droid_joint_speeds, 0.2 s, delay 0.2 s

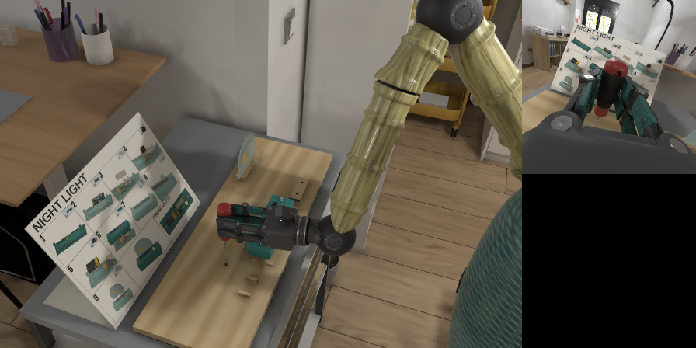R joints 144 -8 45 126 -158 -74 -27, 670 205 184, 94 34 -4, 35 -94 1, 32. Torso joints 517. Camera 174 845 1026, 41 -63 -66, -84 -54 0

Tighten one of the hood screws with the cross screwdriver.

[0.01, 0.01, 0.00, 0.00, -0.01, 0.01, 0.00, 1.00, -0.001]
